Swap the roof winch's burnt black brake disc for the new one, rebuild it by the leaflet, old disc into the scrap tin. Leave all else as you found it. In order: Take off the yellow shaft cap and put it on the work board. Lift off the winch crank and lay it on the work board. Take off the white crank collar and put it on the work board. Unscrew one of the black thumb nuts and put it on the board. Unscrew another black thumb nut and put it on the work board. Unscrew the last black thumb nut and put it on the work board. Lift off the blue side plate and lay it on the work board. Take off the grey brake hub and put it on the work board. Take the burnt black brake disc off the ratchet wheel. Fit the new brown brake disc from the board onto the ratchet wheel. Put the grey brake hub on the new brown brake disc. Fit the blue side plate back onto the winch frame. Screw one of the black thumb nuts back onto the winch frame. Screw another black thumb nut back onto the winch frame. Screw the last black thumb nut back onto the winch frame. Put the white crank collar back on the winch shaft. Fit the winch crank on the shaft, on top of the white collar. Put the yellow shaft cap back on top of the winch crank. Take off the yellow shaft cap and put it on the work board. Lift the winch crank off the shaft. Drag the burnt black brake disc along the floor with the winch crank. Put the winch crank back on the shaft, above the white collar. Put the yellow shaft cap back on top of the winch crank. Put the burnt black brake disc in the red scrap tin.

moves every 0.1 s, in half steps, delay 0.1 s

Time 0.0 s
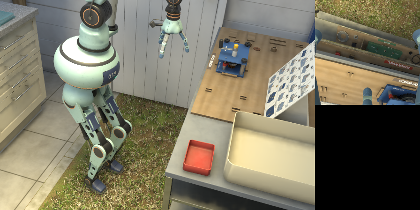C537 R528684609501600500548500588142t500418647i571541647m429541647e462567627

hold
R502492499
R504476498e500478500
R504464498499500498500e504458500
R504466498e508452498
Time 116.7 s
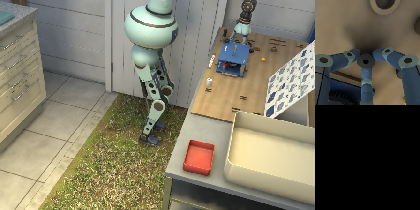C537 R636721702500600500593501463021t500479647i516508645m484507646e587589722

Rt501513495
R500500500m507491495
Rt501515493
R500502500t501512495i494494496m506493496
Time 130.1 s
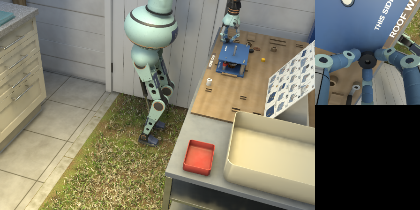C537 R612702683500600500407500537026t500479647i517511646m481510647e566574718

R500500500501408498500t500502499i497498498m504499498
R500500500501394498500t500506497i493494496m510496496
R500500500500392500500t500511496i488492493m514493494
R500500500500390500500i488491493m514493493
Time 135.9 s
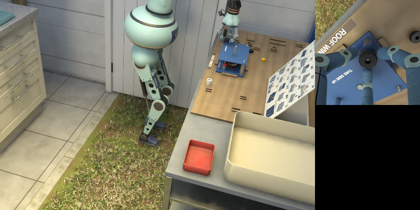C537 R612701683500600500600500498036t500474647i522513646m477513646e566574718

R500500500499604502500
R500500500499602502500
R500500500498604499500
R500500500498604499500
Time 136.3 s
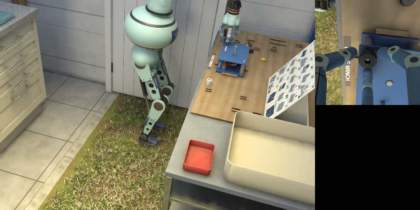C537 R612702683500600500570500428037t500473647i522513646m477513646e566574718

R500500500500604500500
R500500500500602500500
R500500500499604502500
R500500500499602502500
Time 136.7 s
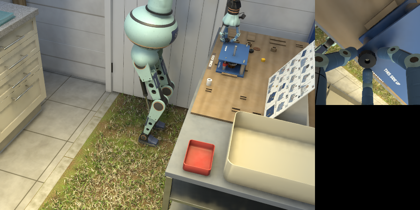C537 R612701683500600500508500400037t500473647i522513646m477513646e566574718

R500500500500604500500
R500500500500604500500
R500500500499602502500
R500500500499602502500
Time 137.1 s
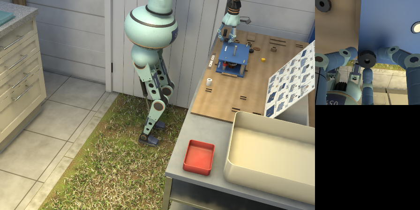C537 R612701683500600500436500423037t500473647i522513646m477513646e566574718

R500500500498604499500
R500500500498604499500
R500500500499604502500
R500500500499604502500
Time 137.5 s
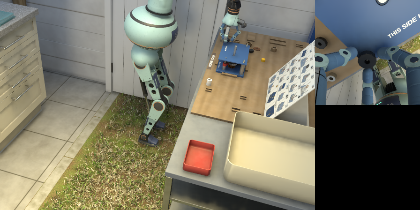C537 R612701683500600500400500500037t500473647i522513646m477513646e566574718

R500500500500580500500
R500500500500540500500
hold
hold
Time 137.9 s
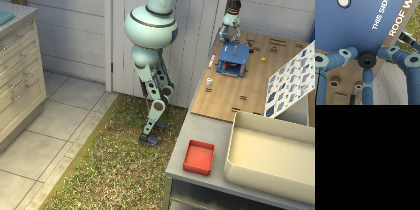C537 R612702683500600500411500545037t500473647i522513646m477513646e566574718

hold
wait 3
R500502500
hold
hold
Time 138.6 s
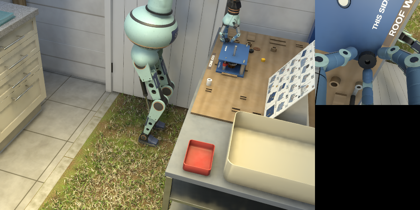C537 R612702683500600500411500545037t500473647i522513646m477513646e566574718

hold
Rt500505500i497498500m504498500
R500500500500498500500
R500500500500496500500t500505500m504498500
R500500500500494500500t500505500i497498500m504498500
R500500500500486500500t500505500i497498500m504498500
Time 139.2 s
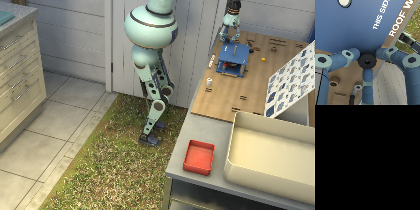C537 R612702683500600500410500543029t500478647i520512646m481511646e566574718

R500500500500472500500t500501500i497498500m504498500
R500500500500440500500t500499500i497498501m499500500
R499500502500408500500i496498500
R500500500501394498500t500506498i497498499m505498498
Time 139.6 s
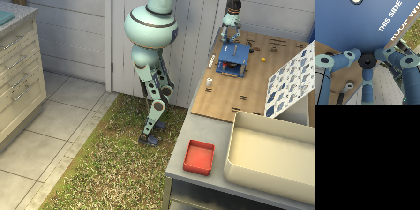C537 R612702683500600500402500519026t500479647i517510647m482510647e566574718

R500500500501390498500t500510496i493495495m511494495
R500500500500390500500t500513495i488491493m516491493
R500498500500390500500i488491493
R500498500503392500500t500512495i489491493
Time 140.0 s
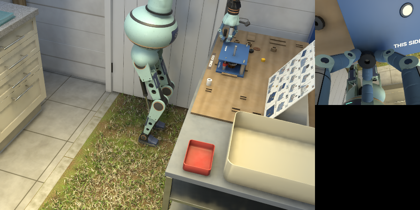C537 R612702683500600500419500442022t500481647i515511646m483509646e566574718

R500498500503390500500i489490493m513492493
R500498500500390500500
R500498500500390500500
R500498500501390498500
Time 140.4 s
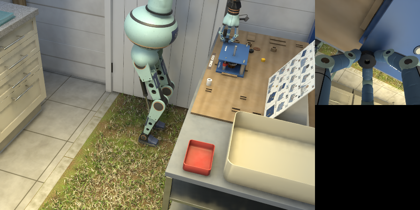C537 R612702683500600500486500401022t500481647i515511646m484509646e566574718

R500498500501388498500
R500498500500388500500
R500498500500392500500
R500498500502392501500
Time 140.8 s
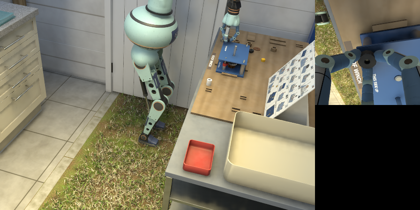C537 R612702683500600500556500417022t500481647i515511646m484509646e566574718

R500498500503392500500
R500498500501392498500
R497498500500390500500
R497498500500390500500
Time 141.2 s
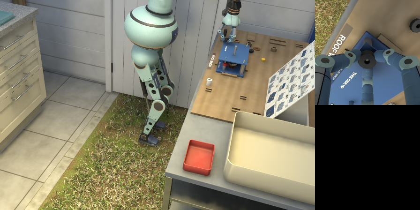C537 R613702683500600500600500494022t500481647i515511646m484509646e566574718

R498498499501392498500
R498498499501390498500
R498498499500390500500
R498498499500390500500
